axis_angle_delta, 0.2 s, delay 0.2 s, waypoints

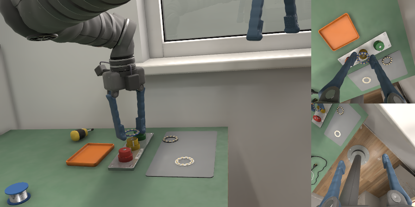R 400 -115 285, 0 0 -100, 17 -99 0, 124. L 632 148 58, 0 0 -100, 17 -99 0, 43. Camera -103 434 344, 86 -43 -27, -47 -88 -9

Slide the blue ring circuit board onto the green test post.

left position: 0.3 -0.3 0.1; rotation: 0.01 0.01 1.00 3.0; gripper: 3.3
